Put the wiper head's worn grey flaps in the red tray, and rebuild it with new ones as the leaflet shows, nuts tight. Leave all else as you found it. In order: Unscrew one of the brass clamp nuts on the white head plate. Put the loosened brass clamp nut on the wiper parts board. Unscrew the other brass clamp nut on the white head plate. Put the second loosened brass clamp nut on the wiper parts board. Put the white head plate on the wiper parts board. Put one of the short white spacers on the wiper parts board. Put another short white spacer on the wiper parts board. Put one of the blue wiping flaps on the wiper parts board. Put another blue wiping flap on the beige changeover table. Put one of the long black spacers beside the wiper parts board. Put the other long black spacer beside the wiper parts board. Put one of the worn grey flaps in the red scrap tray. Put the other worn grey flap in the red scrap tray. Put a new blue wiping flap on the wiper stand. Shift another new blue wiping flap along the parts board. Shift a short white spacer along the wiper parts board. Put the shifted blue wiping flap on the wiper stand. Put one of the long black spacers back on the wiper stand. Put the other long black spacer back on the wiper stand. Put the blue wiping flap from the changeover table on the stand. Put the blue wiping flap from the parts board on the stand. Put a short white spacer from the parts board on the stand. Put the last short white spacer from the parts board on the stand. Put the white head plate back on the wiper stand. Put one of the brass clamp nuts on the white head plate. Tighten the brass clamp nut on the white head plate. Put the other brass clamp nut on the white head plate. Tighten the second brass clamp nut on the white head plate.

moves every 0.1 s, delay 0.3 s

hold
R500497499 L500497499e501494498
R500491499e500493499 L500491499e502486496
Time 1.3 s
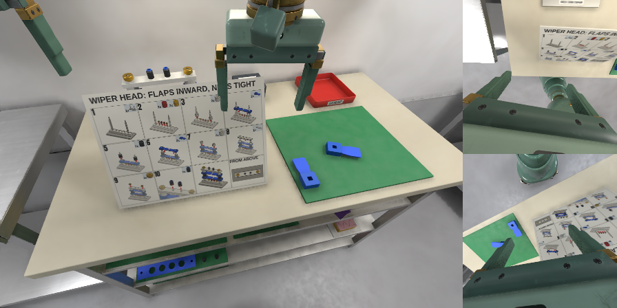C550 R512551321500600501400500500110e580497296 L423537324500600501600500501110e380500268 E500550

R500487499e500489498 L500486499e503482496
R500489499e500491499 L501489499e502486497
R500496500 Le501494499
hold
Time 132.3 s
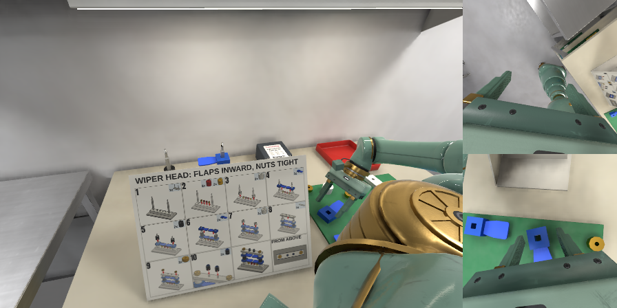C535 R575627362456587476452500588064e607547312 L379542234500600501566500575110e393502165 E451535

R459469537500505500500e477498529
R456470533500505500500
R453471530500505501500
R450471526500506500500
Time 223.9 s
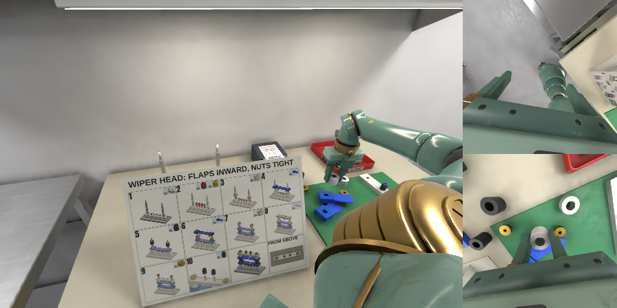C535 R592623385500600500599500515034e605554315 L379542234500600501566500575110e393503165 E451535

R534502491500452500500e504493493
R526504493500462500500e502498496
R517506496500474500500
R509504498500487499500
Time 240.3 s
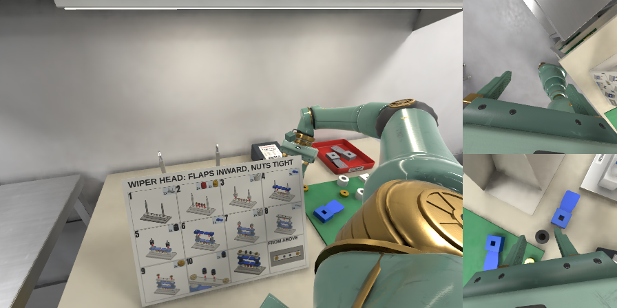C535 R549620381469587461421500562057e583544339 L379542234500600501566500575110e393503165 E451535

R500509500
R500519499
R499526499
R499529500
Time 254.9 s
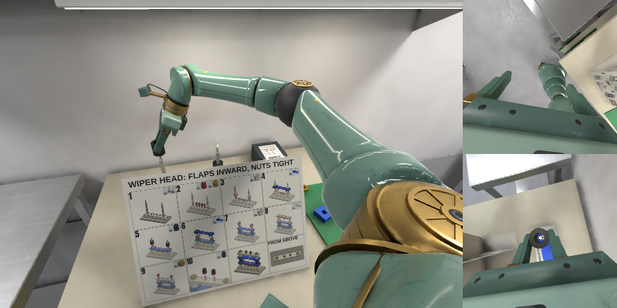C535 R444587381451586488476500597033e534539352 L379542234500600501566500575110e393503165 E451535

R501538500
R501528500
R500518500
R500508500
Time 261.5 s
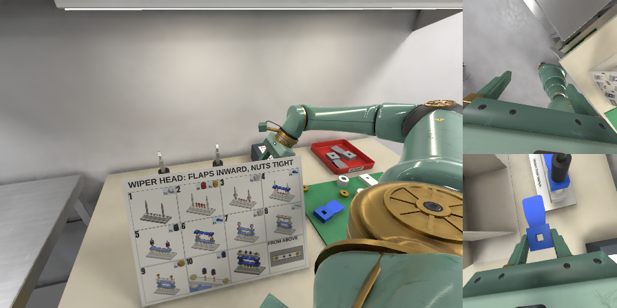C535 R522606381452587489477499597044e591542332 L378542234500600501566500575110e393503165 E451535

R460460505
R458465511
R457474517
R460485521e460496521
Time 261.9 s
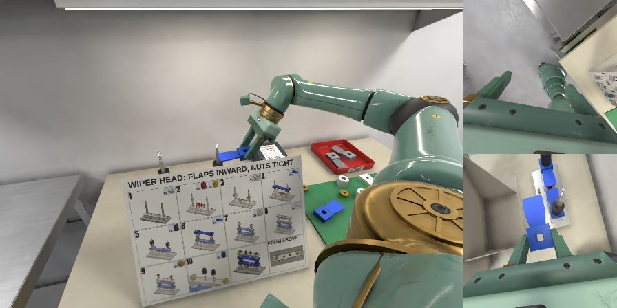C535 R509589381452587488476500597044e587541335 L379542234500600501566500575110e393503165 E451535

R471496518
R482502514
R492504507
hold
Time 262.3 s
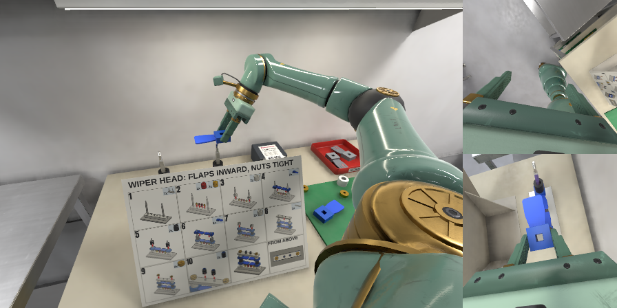C535 R490580390452587488476501597044e568540346 L379542234500600501566500575110e394503164 E451535

hold
hold
hold
R501509499
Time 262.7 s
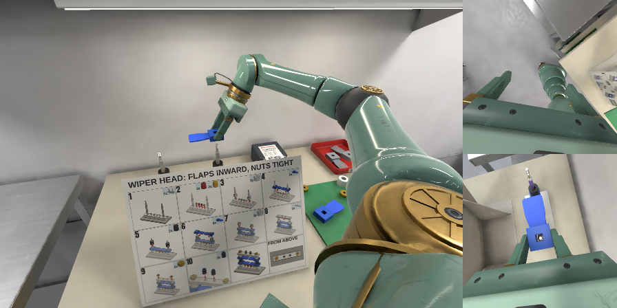C535 R488581392452587488476500597044e565541347 L378542234500600501566500575110e393503165 E451535

R502519498
R502527498
R501532499
R500536500
R500536500
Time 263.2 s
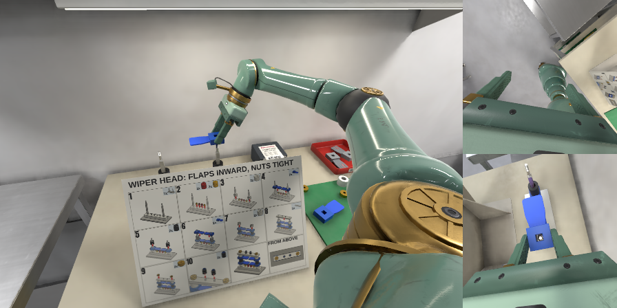C535 R488585391452587488476500597044e566542347 L378542234500600501566500575110e393503165 E451535

R500528500
R500519500
R501509500
hold
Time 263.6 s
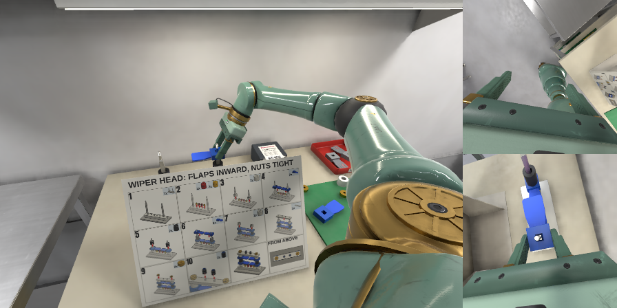C535 R488602391452587488476500597044e566547347 L378542234500600501566500575110e393503165 E451535

R500500500
hold
R500500500500500500521
hold
hold
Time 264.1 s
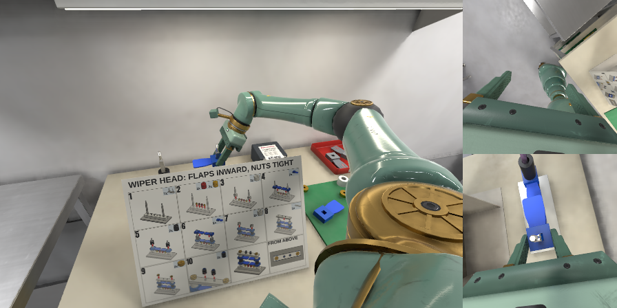C535 R488606391452587488476500597044e565548347 L378542234500600501566500575110e393503165 E451535

hold
R501499499
hold
hold
hold
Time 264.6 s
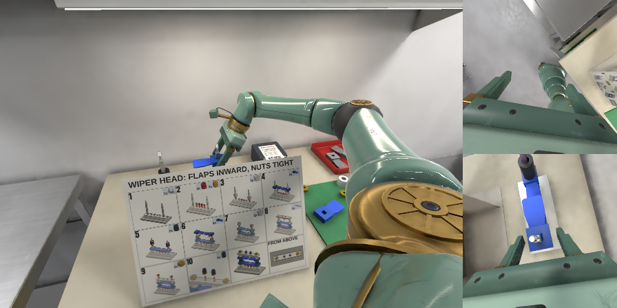C535 R488606391452587488476500597065e565548347 L378542234500600501566500575110e393503165 E451535

R502489499
R507479498
R522475496500498500500
R539478493500496500500
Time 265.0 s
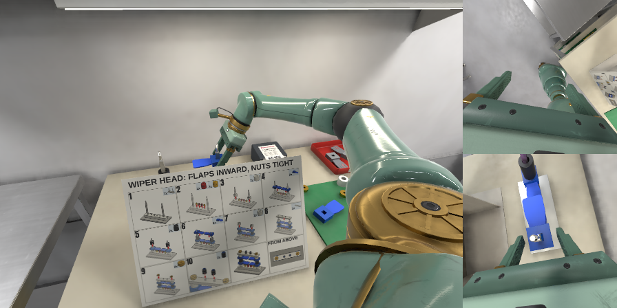C535 R488605391452587488476500597065e566548347 L379542234500600501566500575110e393503165 E451535

R552488489500495501500
R559498486500494500500
R561507483500493500500
R560512482499493500500
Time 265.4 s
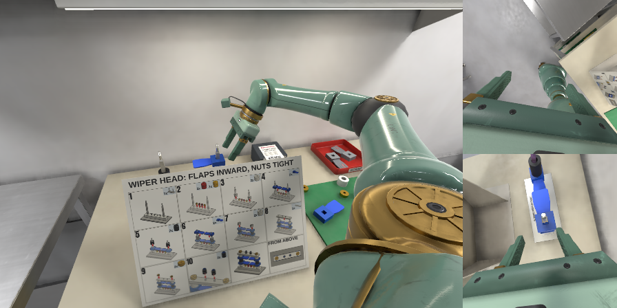C535 R500596389452587487473499596065e574544344 L379542234500600501566500575110e393503165 E451535

R558516480499494500500
R557519479499494500500e528496474
R557521477500494500500
R555523476500494500500
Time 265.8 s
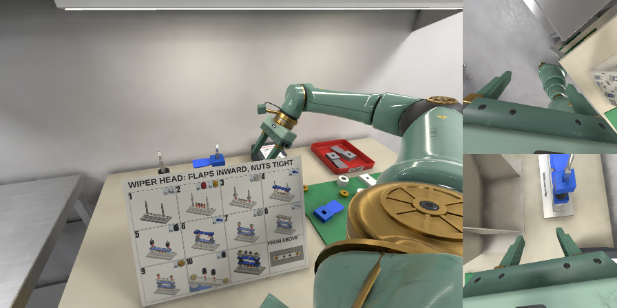C535 R526599381453587483464499593065e590541333 L378542234500600501566500575110e393503165 E451535

R554524475499494499500
R552525475499494499500
R549524474500495500500e513498481
R545522475500496500500e512500481
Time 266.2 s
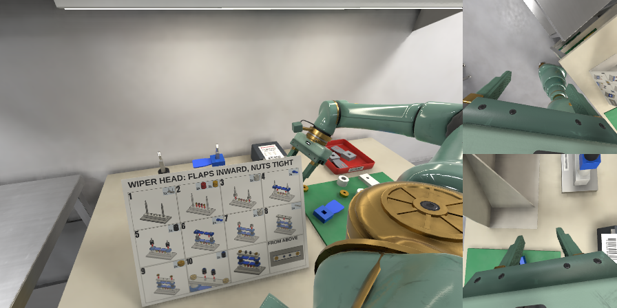C535 R550609371455586479456499590065e601538321 L378542234500600501566500575110e393503165 E451535

R535518480500496499500e508500486
R523512486500497499500
R511506493
hold
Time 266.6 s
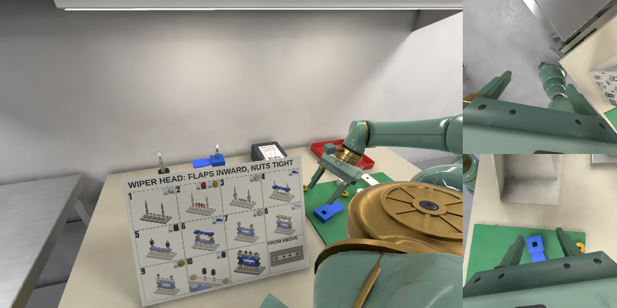C535 R570619360456586475450499587065e607537312 L378542234500600501566500575110e393503165 E451535

hold
hold
hold
R500508501
R500518501
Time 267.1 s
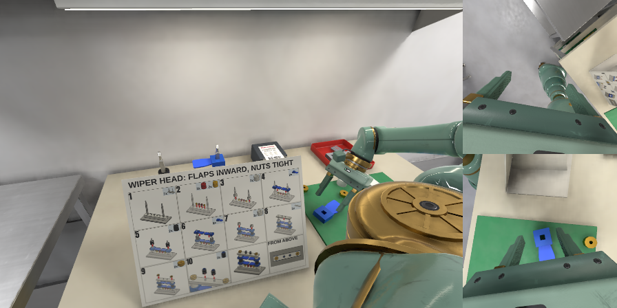C535 R575621357457587474448500586065e608537310 L378542234500600501566500575110e393503165 E451535

R500526500
R501528500
R501524500
R500516500
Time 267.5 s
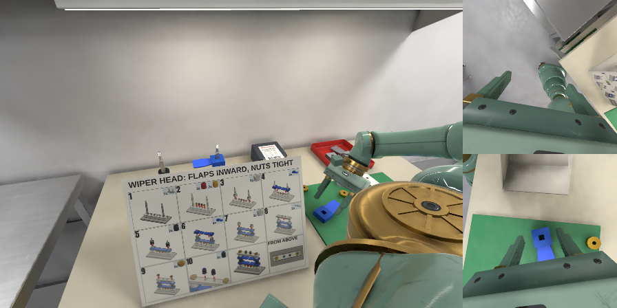C535 R575627358457587474448500586065e607538312 L378542234500600501566500575110e393503165 E451535

R500508500
hold
hold
R500499500500500500460
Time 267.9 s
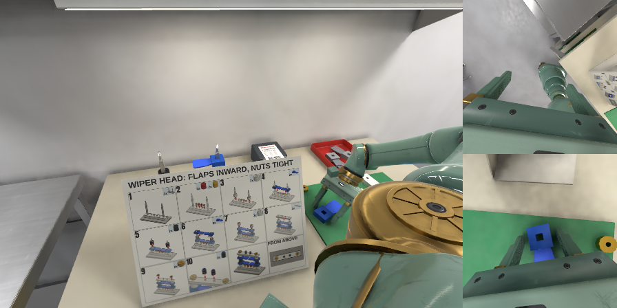C535 R575636358457587474448500585065e604542317 L378542234500600501566500575110e393503165 E451535

R500500500500500500460
R500500500500500500460
R500500500500500500490
R500500500500500500490
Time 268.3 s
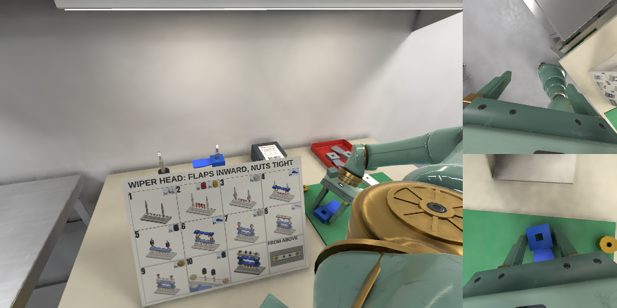C535 R575636358457587474448500585044e604542317 L378542234500600501566500575110e393503165 E451535

R500500499500500500490
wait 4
R497490502
R492479506
R480470514500501500500e501496498
R468465522500502500500
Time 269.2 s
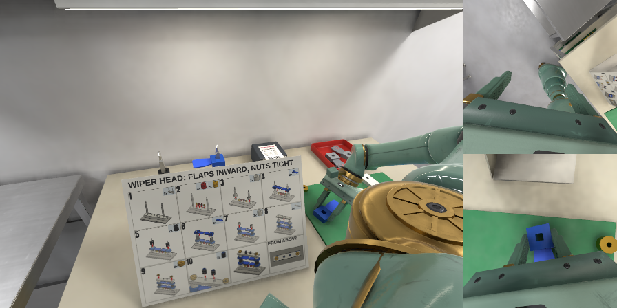C535 R574635358457587474448500585043e604541317 L378542234500600501566500575110e393503165 E451535

R460464526500503500500
R457465526500503500500
R454465525500503501500
R453466524500503501500
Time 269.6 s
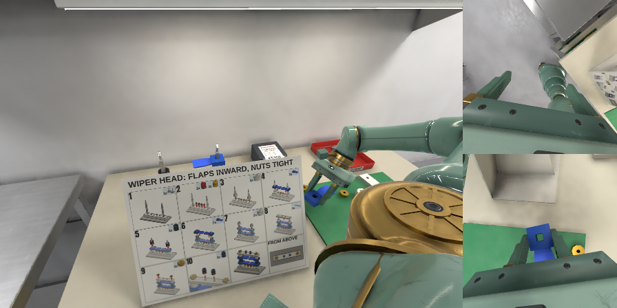C535 R562620367457587476451500587043e603539318 L379542234500600501566500575110e393503165 E451535

R452467522500503501500
R451468521500504500500
R450469518500504500500
R448470516500504500500
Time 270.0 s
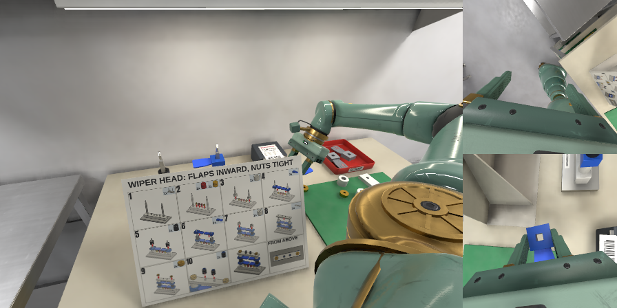C535 R545607376456587477454500589043e598539325 L379542234500600501566500575110e393503165 E451535

R447471514500504501500
R446472512501503501500
R445473509501503500500
R444474506500504500500e465496520
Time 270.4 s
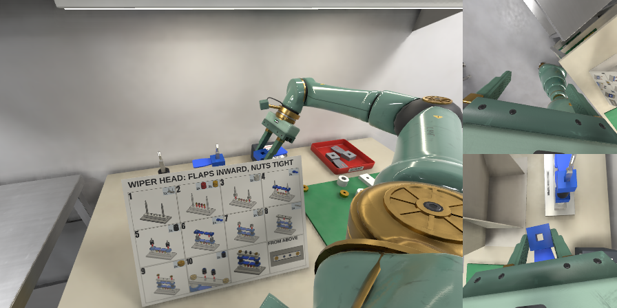C535 R519593385454587480460501592043e585542337 L379542234500600501566500575110e393503165 E451535

R443477504500504500500
R442478501501504500500
R441483497501504500500
R441486495501504501500
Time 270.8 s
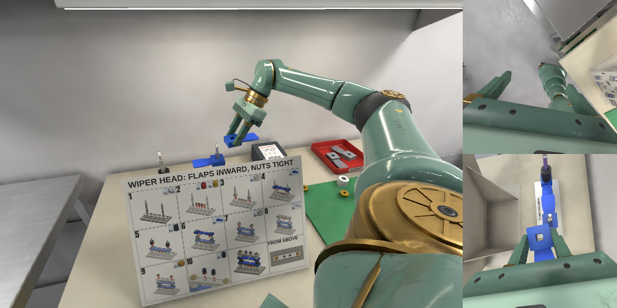C535 R495582389454587482465501594043e569541346 L379542234500600501566500575110e393503165 E451535

R440491492500504501500
R441496490500504501500
R444504488501504501500
R450511487501504500500
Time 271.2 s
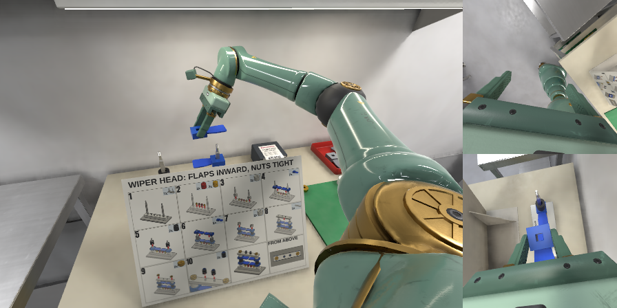C535 R469576387453587485471501596043e551539351 L379542234500600501566500575110e393503165 E451535

R463515489500503500500
R477514492
R490509497
R498503499
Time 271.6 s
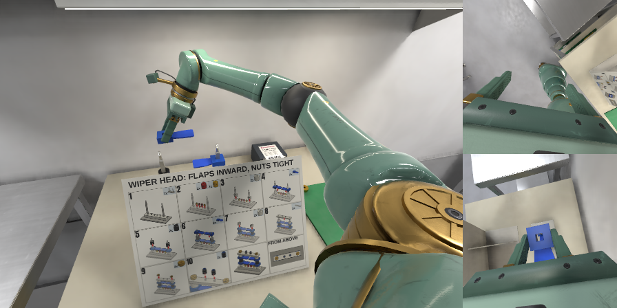C535 R447579382452587488476500597043e535541352 L379542234500600501566500575110e394503165 E451535

hold
hold
hold
hold
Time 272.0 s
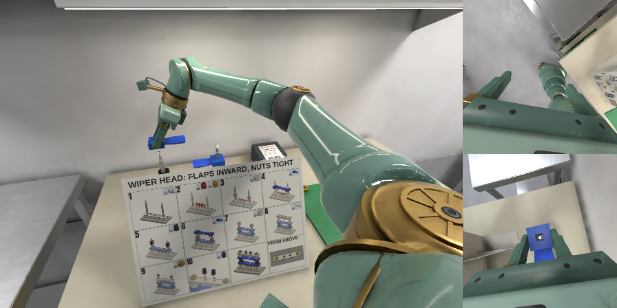C535 R444581381452587488476500597043e533542352 L379542234500600501566500575110e393503165 E451535

hold
hold
R501500500
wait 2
R501499499
R501500499
R501508498
R501518497
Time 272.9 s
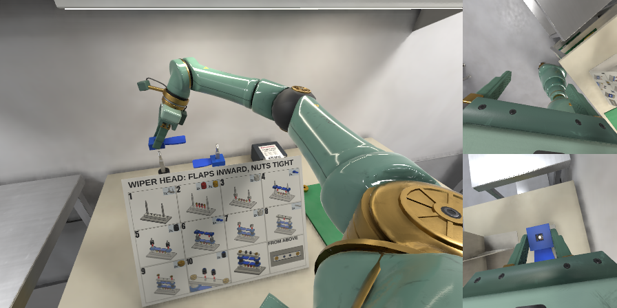C535 R444582382452587488476500597043e533542352 L379542234500600501566500575110e393503165 E451535

R501527498
R501532499
R501535500
R500536500
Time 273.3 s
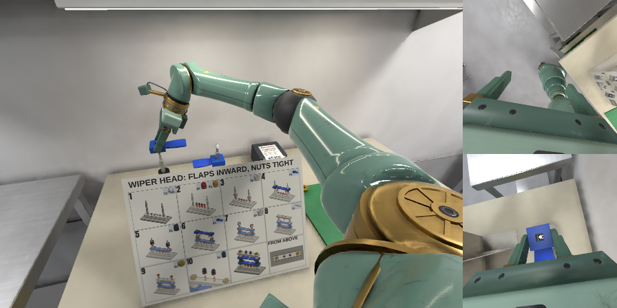C535 R445587381452587488476500597043e534546352 L379542234500600501566500575110e393503165 E451535

R501529500
R501519500
R501508500
R501502500
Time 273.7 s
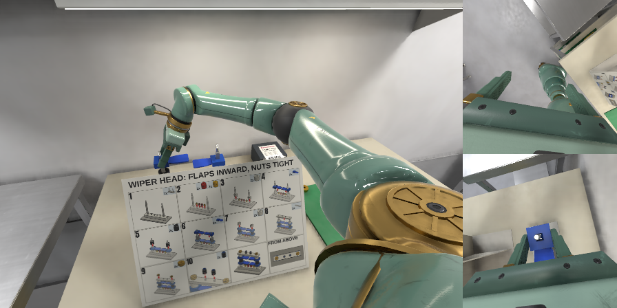C535 R445601381452587488476500597043e534551351 L379542234500600501566500575110e393503165 E451535

hold
hold
R501501500500501500521
hold
R500499500500500500500
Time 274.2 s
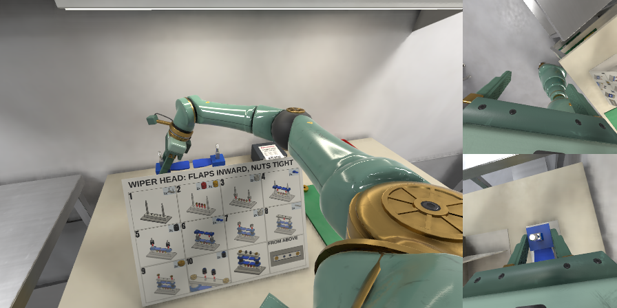C535 R445606381451587488476500597043e534553351 L379542234500600501566500575110e393503165 E451535

hold
R500499499
hold
hold
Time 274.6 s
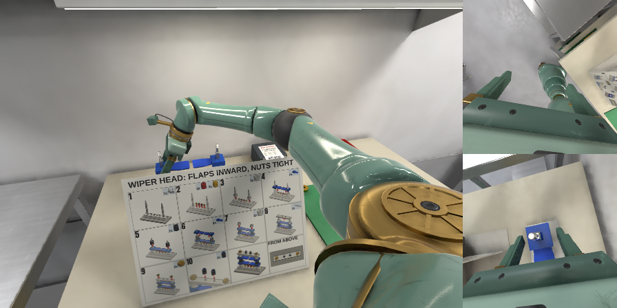C535 R445606381451587488477500597064e534553351 L379542234500600501566500575110e393503165 E451535

R502488500
R506476500500502500500
R518467501500508500500
R531463502500513500500
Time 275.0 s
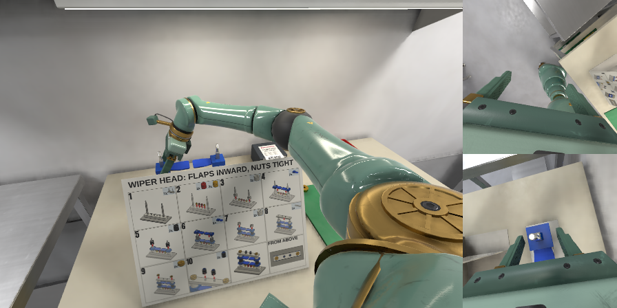C535 R445604381451587488476500597064e534553351 L379542234500600501566500575110e393503165 E451535

R544463504500518500500
R551468505500522500500
R556474506499524500500
R559479506499525499503
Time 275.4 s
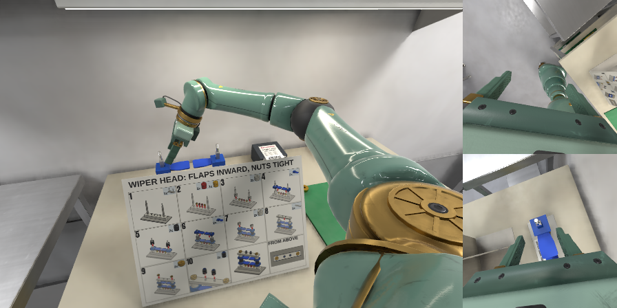C535 R455591382450586496491499600064e544548351 L379542234500600501566500575110e393503165 E451535

R561484506499526499500
R562489507500526500493
R563494507500526500500
R564496507499527499494
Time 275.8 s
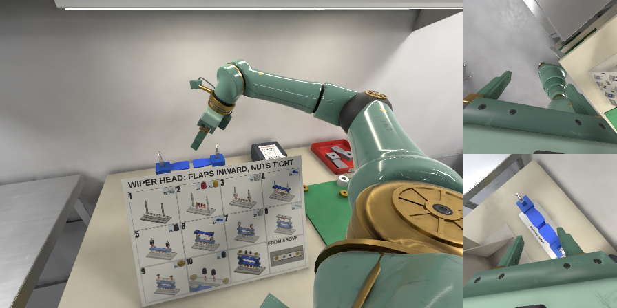C535 R482580384452586516532500595067e573542344 L378542234500600501566499575110e393503165 E451535

R564499507499527499500
R564503507499527499500e535497469
R565506507499527499500e530499469
R565508507500527500497e527498468
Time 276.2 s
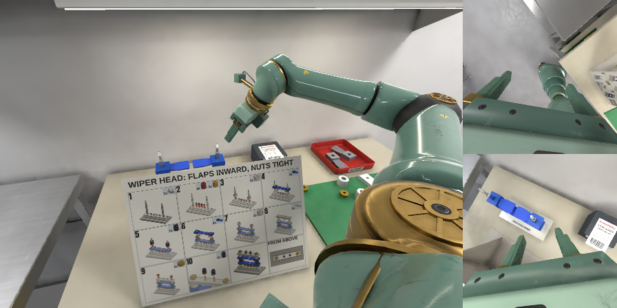C535 R506578387461586532563500578059e587540335 L378542234500600501566500575110e393503165 E451535

R565511507500527500500e524499469
R563513506500526499500
R562515506500526499500
R562518506500526499500
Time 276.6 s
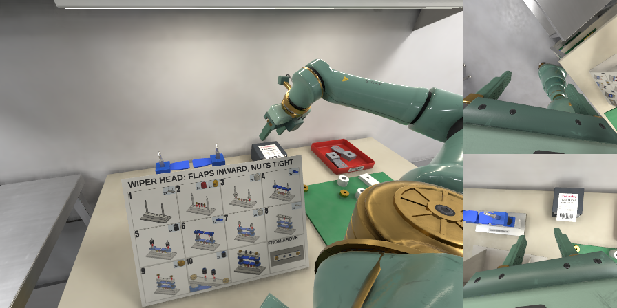C535 R534580390476586544588500547056e601539321 L379542234500600501566500575110e393503165 E451535

R561521506500525500500
R560524506500525500500
R558527505500524499500e505506489
R556530505500523499500e503508493
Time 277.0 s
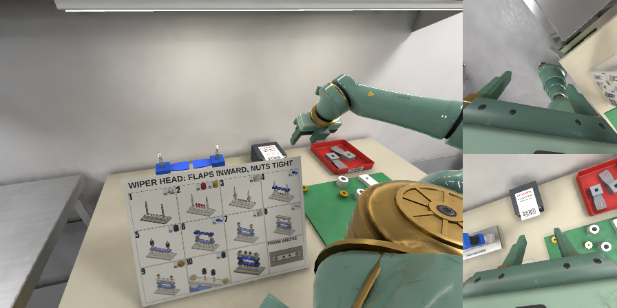C535 R561588392495586550600500510056e609539310 L378542234500600501566500575110e393503165 E451535

R553533505500522500500e501508498
R551536505500521500500e499509503
R546539504500519499500e497511507
R539538503500516499500e496512508
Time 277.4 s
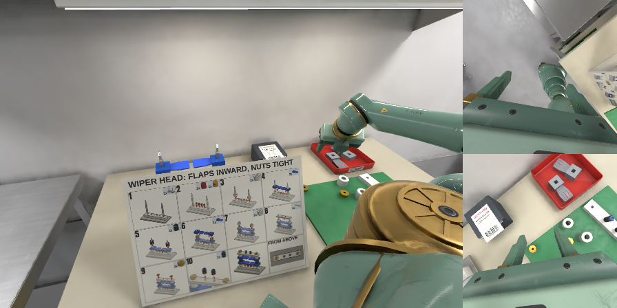C535 R589602394514587548596501471056e611541304 L378542234500600501566500575110e393503165 E451535

R527530502500512500500
R517521502500508500500
R508511501
hold
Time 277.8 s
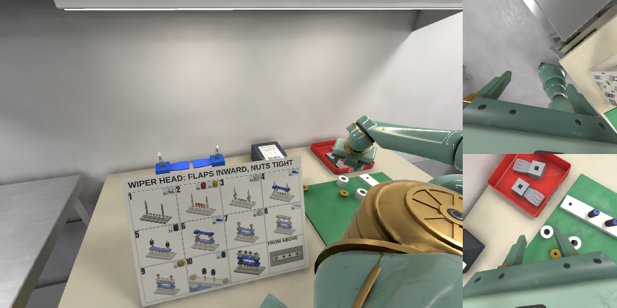C535 R605617395525587543587500450056e610544306 L379542234500600501566500575110e393503165 E451535

hold
hold
hold
hold
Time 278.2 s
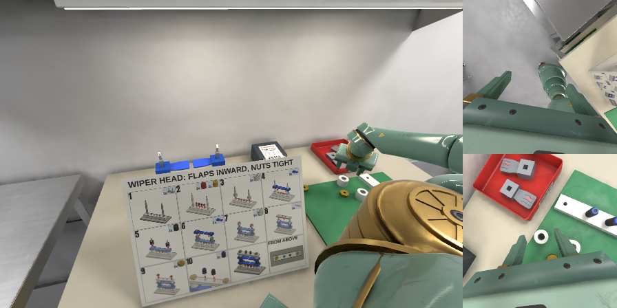C535 R608621396527587542584500446056e609546308 L379542234500600501566500575110e393503165 E451535

hold
R499500500
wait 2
R500499500
hold
R500501500
R500509500
R500517501
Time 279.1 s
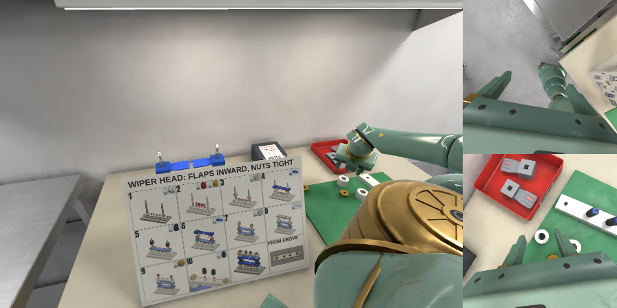C535 R608621396527587542584500446056e609546308 L379542234500600501566500575110e393503165 E451535

R500525501
R501528501
R501523500e495509507
R500516500e497508503
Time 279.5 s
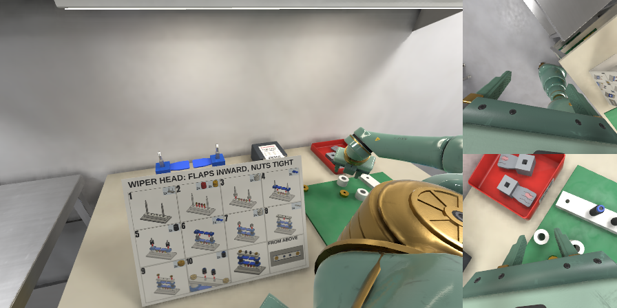C535 R608628396527587542584500446056e608548310 L379542234500600501566500575110e393503165 E451535

R500508499
hold
hold
R500500500500500500460
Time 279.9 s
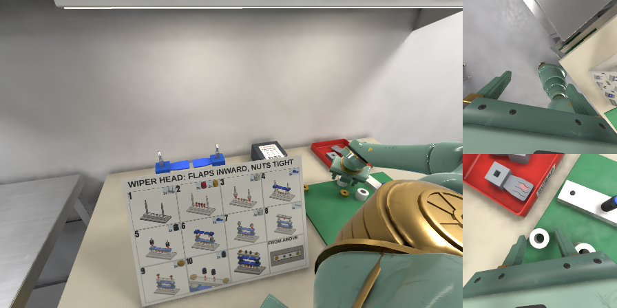C535 R608635396527587542584500446056e607550312 L379541234500600501566500575110e393502165 E451535

R500500500500500500460
R500499500500500500460
R500499500500500500490
R500500500500500500490
R500500500500500500490
